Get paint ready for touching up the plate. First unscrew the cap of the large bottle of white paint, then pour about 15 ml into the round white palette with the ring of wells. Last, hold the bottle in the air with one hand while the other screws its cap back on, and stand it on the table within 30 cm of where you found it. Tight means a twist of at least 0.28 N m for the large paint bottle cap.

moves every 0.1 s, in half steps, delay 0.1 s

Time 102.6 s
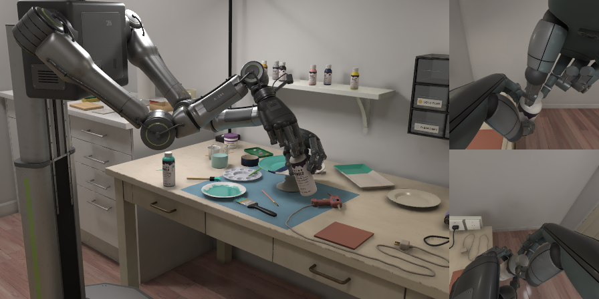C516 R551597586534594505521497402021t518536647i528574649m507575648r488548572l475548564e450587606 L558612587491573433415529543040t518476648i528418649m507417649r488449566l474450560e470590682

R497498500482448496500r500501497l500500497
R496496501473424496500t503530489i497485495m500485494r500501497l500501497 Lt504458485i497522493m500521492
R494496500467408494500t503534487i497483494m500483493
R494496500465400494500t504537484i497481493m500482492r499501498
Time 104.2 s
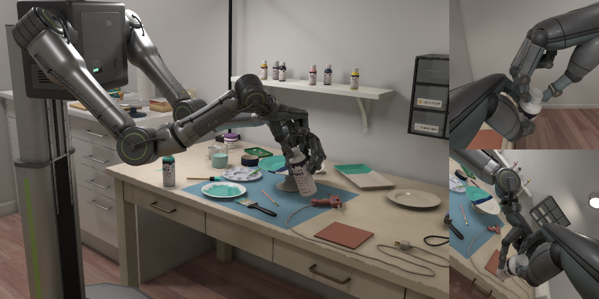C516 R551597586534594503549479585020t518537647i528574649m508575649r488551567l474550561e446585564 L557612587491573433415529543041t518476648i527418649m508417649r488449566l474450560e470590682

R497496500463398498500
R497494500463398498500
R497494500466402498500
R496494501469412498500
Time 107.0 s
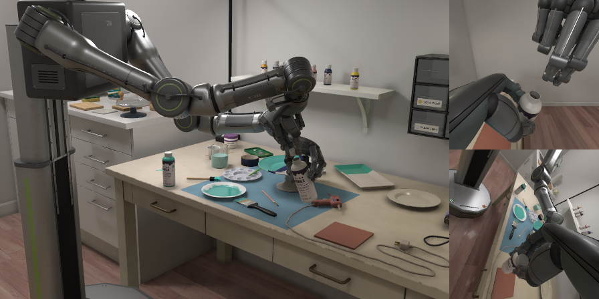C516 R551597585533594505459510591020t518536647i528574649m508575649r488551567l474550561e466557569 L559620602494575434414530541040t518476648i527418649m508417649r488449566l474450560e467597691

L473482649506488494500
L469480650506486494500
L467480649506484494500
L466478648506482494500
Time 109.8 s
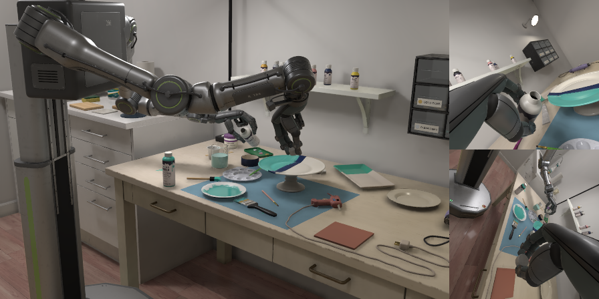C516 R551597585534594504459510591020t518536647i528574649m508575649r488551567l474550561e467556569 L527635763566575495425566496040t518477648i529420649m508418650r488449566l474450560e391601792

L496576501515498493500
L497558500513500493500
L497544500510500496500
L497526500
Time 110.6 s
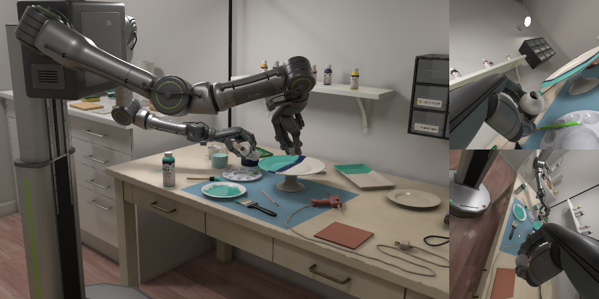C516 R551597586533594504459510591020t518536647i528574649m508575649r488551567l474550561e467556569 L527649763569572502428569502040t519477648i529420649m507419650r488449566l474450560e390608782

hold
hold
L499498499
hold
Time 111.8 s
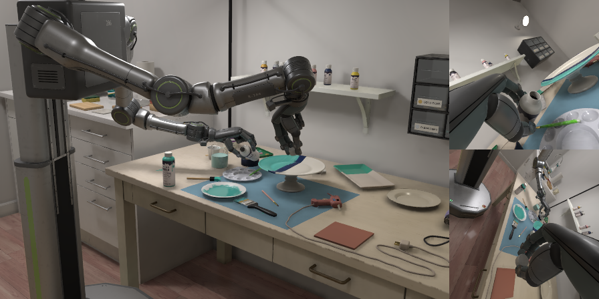C516 R551597586533594504459510591020t518536647i528574649m508575649r488551567l474550561e467556569 L526650763567574505426567505040t519477648i529420649m507419650r488449566l474450560e390608781

L494504494523498517500
L494504497524496518500
L493506499529494522500
L493504496530494526500
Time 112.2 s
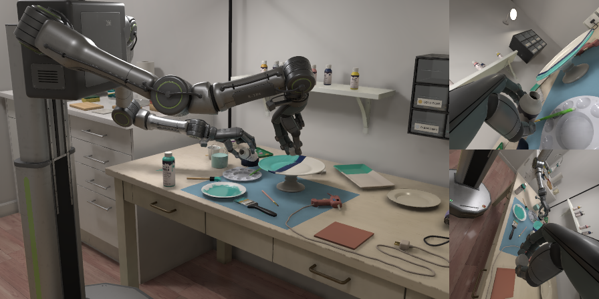C516 R551597586533594504459510591020t518536647i528574649m508575649r488551567l474550561e467556569 L525651763558579518419557512040t519477648i529420649m507419650r488449566l474450560e391610780

L493502496526494525500
L494500497520496522500
L496500499512498514500
hold
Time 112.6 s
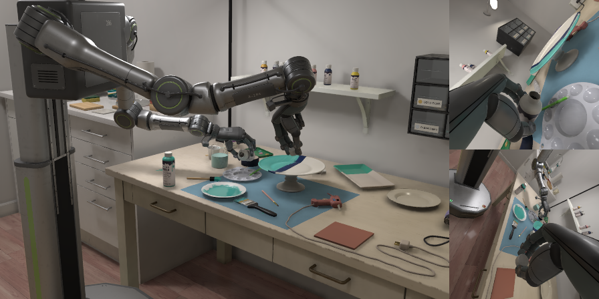C516 R551597585534594504459510591020t518536647i528574649m508575649r488551567l474550561e467556569 L524652763546583530411543516040t519477648i529420649m507419650r488449566l474450560e394611777

hold
hold
hold
hold
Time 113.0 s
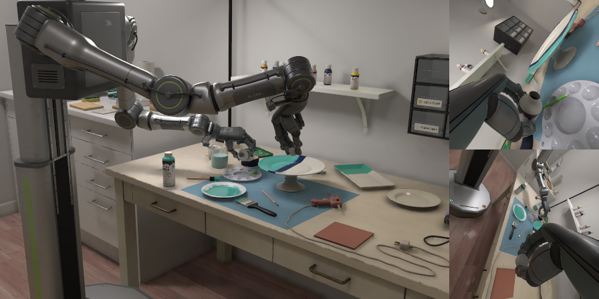C516 R551597586534594504459510591020t518536647i528574649m508575649r488551567l474550561e467556569 L524653763546584531411543516040t519477648i529420649m507419650r488449566l474450560e394611777

L497484500483500506500
L499472501465500511500
L500468503453500505500
L500474503456500497500
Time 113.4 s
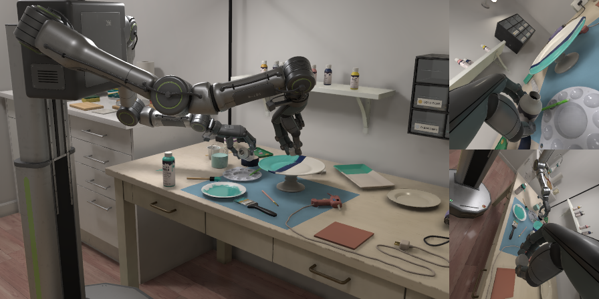C516 R551597585533594504459510591020t518536647i528574649m508575649r488551567l474550561e467556569 L524650763543588520410541511040t519477648i529420649m507419650r488449566l474450560e396609782

L499488501473502482500
L500498500494502472500
L499506496504502473500
hold
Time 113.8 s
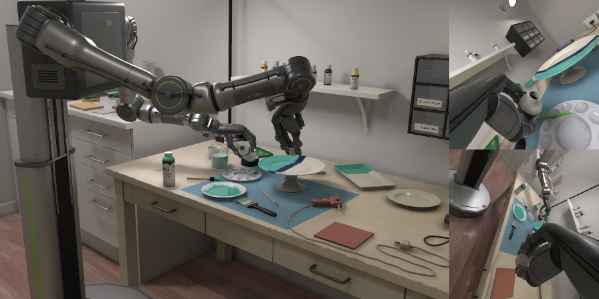C516 R551597586534594504459510591020t518536647i528574649m508575649r488551567l474550561e467556569 L525649763554584507416553506040t519477648i529420649m507419650r488449566l474450560e393606786

hold
hold
hold
hold
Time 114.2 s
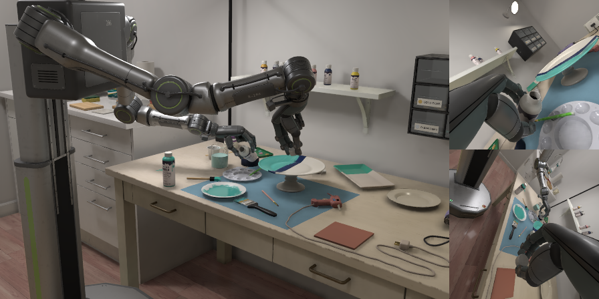C516 R551597586533594504459510591020t518536647i528574649m508575649r488551567l474550561e467556569 L525649763556583507417555506040t519477648i529420649m507419650r488449566l474450560e392606785

L496496499
hold
hold
hold
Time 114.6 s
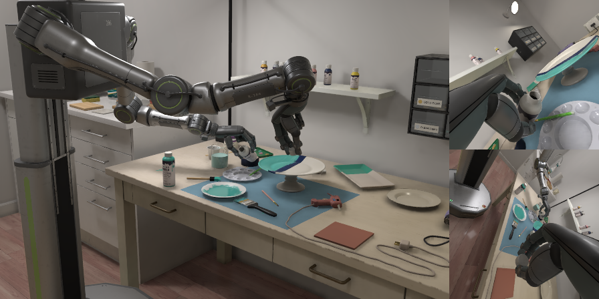C516 R551597586534594504459510591020t518536647i528574649m508575649r488551567l474550561e467556569 L525649763556583507417555506040t519477648i529420649m507419650r488449566l474450560e392606785

hold
hold
hold
hold
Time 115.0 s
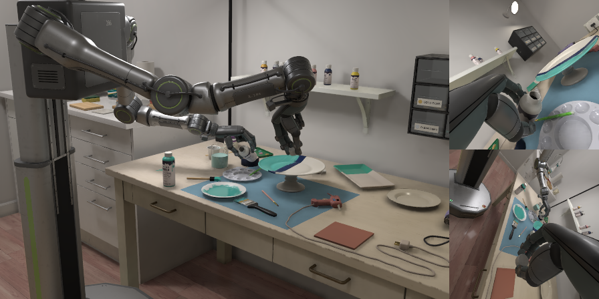C516 R551597586533594504459510591020t518536647i528574649m508575649r488551567l474550561e467556569 L525649763556583507417555506040t519477648i529420649m507419650r488449566l474450560e392606785

hold
hold
L496500499511498505500
Rt505538484i497479492r500501499 L496504499521498510500
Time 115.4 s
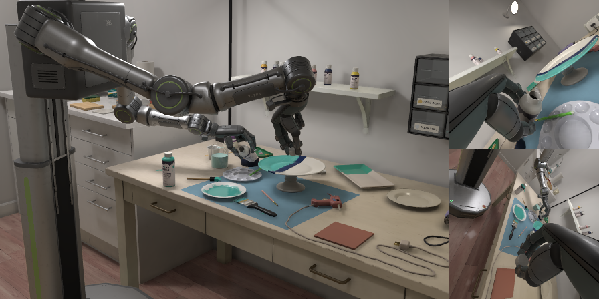C516 R551597586533594504459510591020t518536647i528574649m508575649r488551567l474550561e467556569 L525650763555583509416555507040t519477648i529420649m507419650r488449566l474450560e392607785

L496506496530496512500
L496508496531496514500
L496508496530496512500
L494508497524498509500
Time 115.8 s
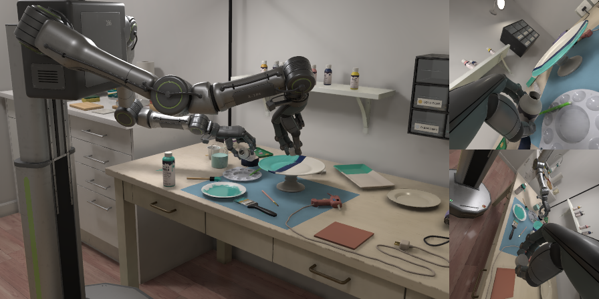C516 R551597585533594504459510591020t518536648i530574649m508575648r488552567l474550560e467556569 L524652763548584525412546514040t519477648i529420649m507419650r488449566l474450560e394610780

L494504497516498507500
hold
hold
L499496499
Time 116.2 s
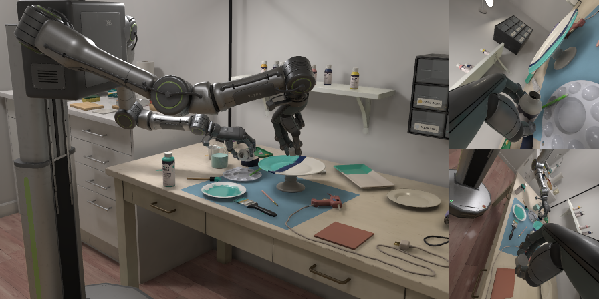C516 R551597586534594504459510591020t518536648i530574649m508575648r488552567l474550560e467556569 L524652763545584531411542516040t519477648i529420649m507419650r488449566l474450560e394611777

hold
hold
hold
hold
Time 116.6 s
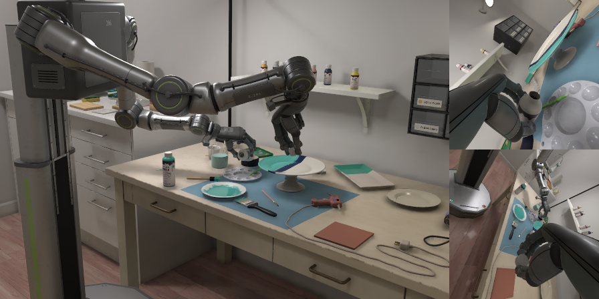C516 R551597586533594504459510591020t518536648i530574649m508575648r488552567l474550560e467556569 L524652763545584531411542516040t519477648i529420649m507419650r488449566l474450560e395611777

L497498497501500499500
L497504497513500496500
L496512496521500493500
L496510496520500494500
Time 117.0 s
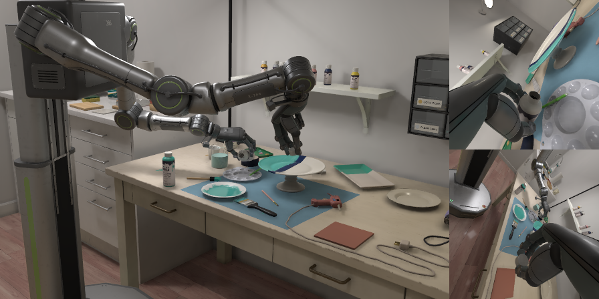C516 R551597586533594504459510591020t518536648i530574649m508575648r488552567l474550560e467556569 L524654763547581536412543519040t519477648i529420649m507419650r488449566l474450560e394613774

hold
hold
hold
Rt506538483i495480492
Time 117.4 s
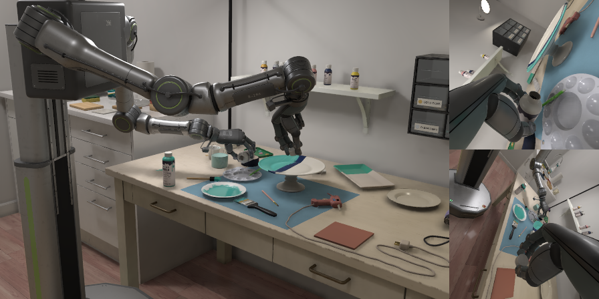C516 R551597585533594504459510591020t518536648i530574649m508575648r488552567l474550560e467556569 L524654763548579539412543521040t519477648i529420649m507419650r488449566l474450560e393614772

hold
hold
hold
hold
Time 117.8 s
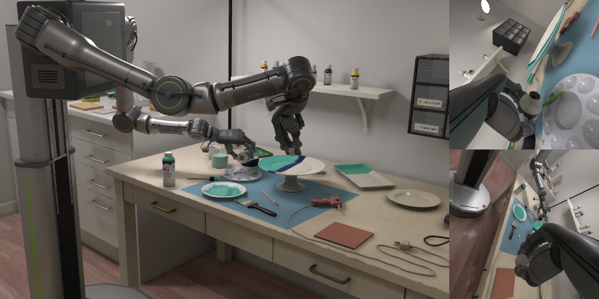C516 R551597586533594504459510591020t520536648i529574649m508574648r488552567l474550560e467556569 L524654763548579539412543521040t519477648i529420649m507419650r488449566l474450560e393614772

hold
hold
hold
L497502494511500497500
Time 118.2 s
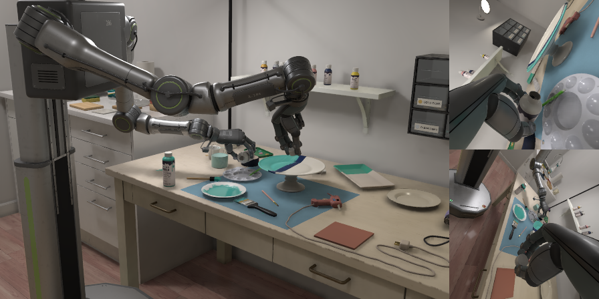C516 R551597586533594504459510591020t520536648i529574649m508574648r488552567l474550560e467556569 L524654763548579539412543521040t519477648i529420649m507419650r488449566l474450560e393614772

L497506494521500493500
L496506493520500494500
Rt503538484
L497498497
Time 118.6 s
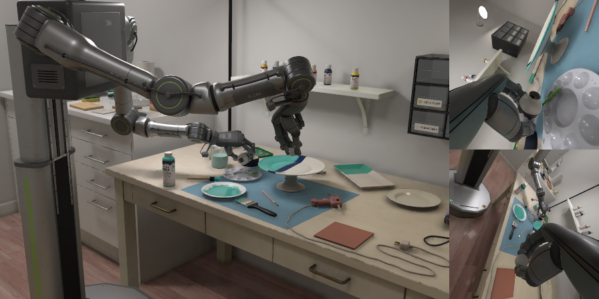C516 R551597585533594504459510591020t520536648i529574649m508574648r488552567l474550560e467556569 L524655763550573547413543525040t519477648i529420649m507419650r488449566l474450560e392616767

hold
hold
hold
hold
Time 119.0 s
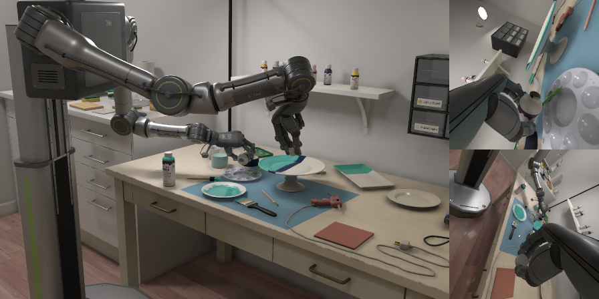C516 R551597586533594504459510591020t520536648i529574649m508574648r488552567l474550560e467556569 L524656763550573547413543525040t519477648i529420649m507419650r488449566l474450560e392616767

hold
hold
hold
hold
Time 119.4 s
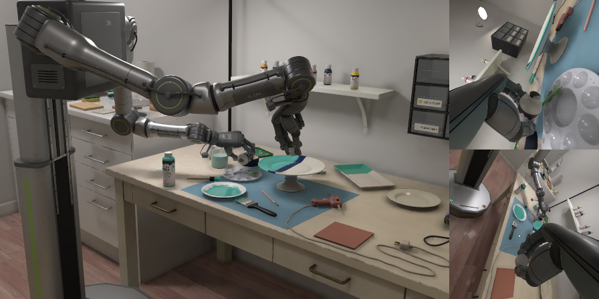C516 R551597586533594504459510591020t520536648i529574649m508574648r488552567l474550560e467556569 L524655763550573547413543525040t519477648i529420649m507419650r488449566l474450560e392616767

hold
hold
hold
hold
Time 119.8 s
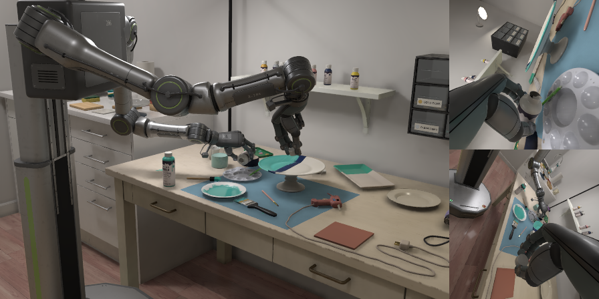C516 R551597586533594504459510591020t520536648i529574649m508574648r488552567l474550560e467556569 L524655763550573547413543525040t519477648i529420649m507419650r488449566l474450560e392616767

hold
hold
hold
hold
